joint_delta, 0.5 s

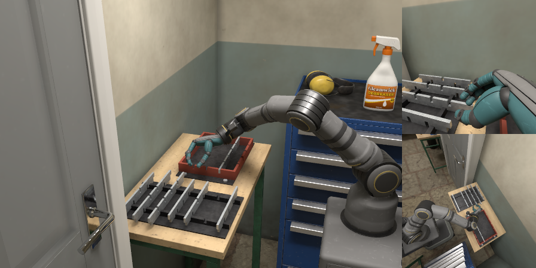R joints -24 44 -58 100 109 74 -57, 580 -8 80, 13 74 -66, 99 -10 9, 17, tips 13 24 104, 20 54 105, 6 54 105. Torso joints 461. Base. Camera 173 1078 731, 30 -85 -43, -95 -32 -2

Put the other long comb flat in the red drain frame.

R385516540456544362569500t500500500i500501500m500501500 B500500500
